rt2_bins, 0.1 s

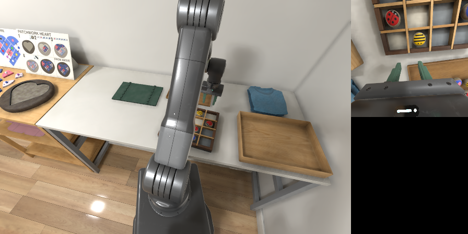R 513 -260 893, 0 1 -100, 41 91 0, 45. Base. Camera -92 -9 1512, 63 -6 -77, -10 -100 0

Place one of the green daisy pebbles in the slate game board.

0 147 125 128 128 128 128 150 128 128 128
